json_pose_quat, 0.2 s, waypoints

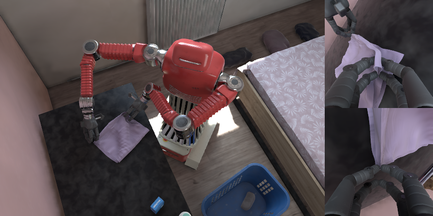R 593 -375 774, 52 28 -81, 28 84 47, 0, tips 18 -5 146, 18 11 146, -18 6 147, -18 -6 147. L 371 -260 772, 66 -39 -64, -75 -23 -62, 0, tips 16 6 147, 18 -7 147, -18 -8 147, -18 7 147. Camera 992 244 2355, -43 -19 -88, -43 90 2
{"right": {"position": [0.593, -0.375, 0.774], "rotation": [0.235, 0.203, 0.929, 0.200], "gripper": 0.000, "thumb": [0.018, -0.005, 0.146], "index": [0.018, 0.011, 0.146], "middle": [-0.018, 0.006, 0.147], "ring": [-0.018, -0.006, 0.147]}, "left": {"position": [0.371, -0.260, 0.772], "rotation": [0.087, -0.667, 0.614, -0.413], "gripper": 0.000, "thumb": [0.016, 0.006, 0.147], "index": [0.018, -0.007, 0.147], "middle": [-0.018, -0.008, 0.147], "ring": [-0.018, 0.007, 0.147]}}

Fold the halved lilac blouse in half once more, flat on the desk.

{"right": {"position": [0.594, -0.375, 0.774], "gripper": 0.029, "thumb": [0.018, -0.024, 0.146], "index": [0.018, 0.024, 0.146], "middle": [-0.018, 0.023, 0.146], "ring": [-0.018, -0.023, 0.146]}, "left": {"gripper": 0.018, "thumb": [0.018, 0.019, 0.147], "index": [0.018, -0.018, 0.147], "middle": [-0.018, -0.018, 0.146], "ring": [-0.018, 0.019, 0.146]}}
